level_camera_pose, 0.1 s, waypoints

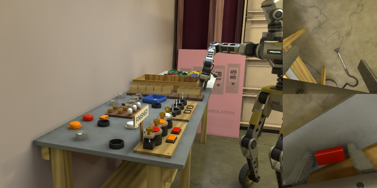R 479 404 1945, -11 99 8, -58 0 -82, 63. L 712 97 1409, 0 100 0, 56 0 -83, 110. Base. Camera 417, 0 22 97, 100 0 0
R620601736489599508442500418063 L678524602500600500556500417110 B500500500

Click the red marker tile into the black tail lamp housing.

R620601736489599508442500419063
